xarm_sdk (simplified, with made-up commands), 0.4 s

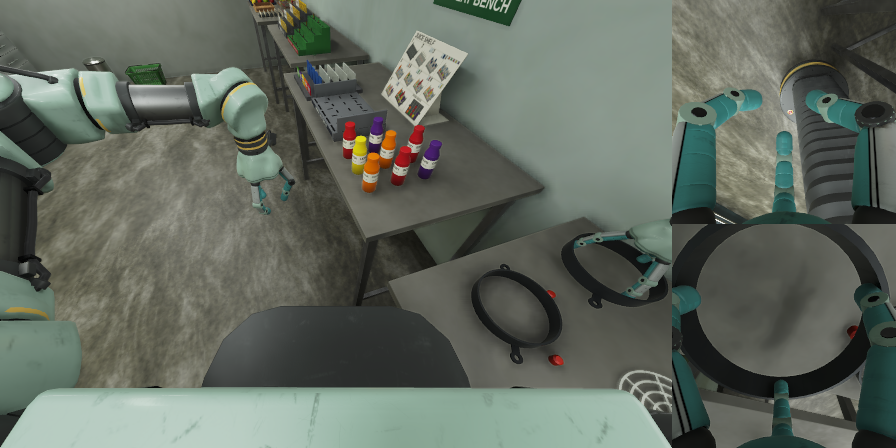R 358 -675 91, 0 0 -100, -19 98 0, 142, tips 0 -84 141, 69 36 148, -69 36 148. L 498 163 176, 0 0 -100, 36 -93 0, 48, tips 0 32 146, 28 -16 146, -28 -16 147. Base. Head 0 52. Camera 100 -2 582, 62 0 -79, 0 -100 0
right.set_servo_cartesian([357.9, -675.0, 90.9, -180.0, 0.1, -169.3])
right.set_gripper_position(850)
right.move_thumb(0.0, -83.7, 140.7)
right.move_index(68.9, 35.8, 148.4)
right.move_middle(-69.4, 35.7, 148.3)
left.set_servo_cartesian([498.2, 163.2, 175.8, -179.9, -0.1, 21.3])
left.set_gripper_position(287)
left.move_thumb(0.0, 31.7, 146.2)
left.move_index(27.5, -15.9, 146.2)
left.move_middle(-28.2, -15.8, 146.6)
base.move(0.0, 0.0, 0.0)
head.move(0.0, 51.7)

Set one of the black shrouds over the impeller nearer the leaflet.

right.set_servo_cartesian([388.5, -582.7, 153.4, -179.9, 0.1, -174.5])
right.set_gripper_position(846)
right.move_thumb(0.0, -133.7, 96.6)
right.move_index(116.9, 71.8, 88.4)
right.move_middle(-117.3, 71.8, 88.3)
left.set_servo_cartesian([498.8, 162.7, 175.4, -179.9, 0.0, 21.3])
left.set_gripper_position(290)
left.move_thumb(0.0, 31.0, 146.2)
left.move_index(27.5, -15.7, 146.2)
left.move_middle(-28.2, -15.9, 146.6)
base.move(0.2, 0.1, 0.0)
